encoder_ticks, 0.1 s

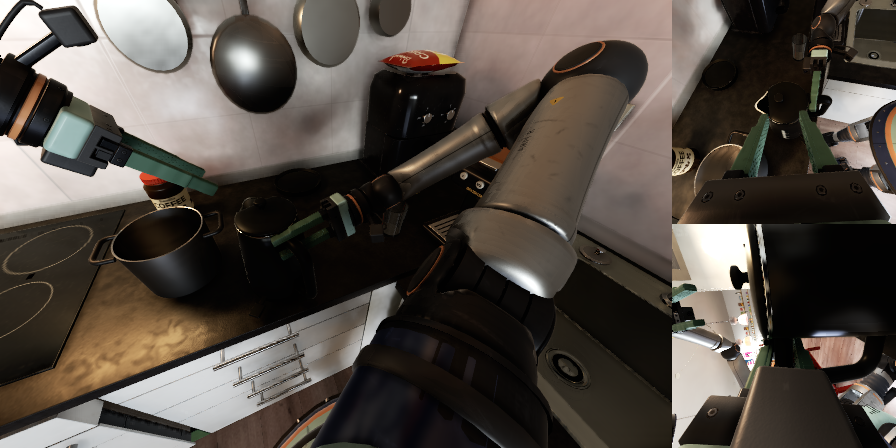R joints 14 122 -49 132 -146 -47 -41, 327 -232 175, 44 87 -22, -23 -13 -96, 26. L joints 106 -2 -71 62 -62 77 -33, 413 -182 311, -13 -65 -75, -97 22 -2, 44. Torso joints 363. Camera 87 -67 480, 44 -60 -67, -81 -59 0
2206,3433,1486,3549,384,1516,1584,26,3252,2024,1239,2759,1345,2927,1677,44,363

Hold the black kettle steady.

2133,3436,1532,3522,381,1496,1708,0,3237,1975,1218,2720,1323,2898,1669,44,362
